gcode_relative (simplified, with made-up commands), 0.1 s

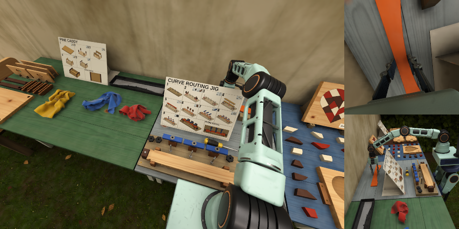R 713 -3 824, 0 0 -100, -100 0 0, 40. Base. Camera -8 155 1528, 58 16 -79, 27 -96 0

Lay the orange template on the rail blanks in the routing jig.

G91 G1 X0.4 Y0.1 Z10.5 A0.0 B0.0 C0.0 S19.7
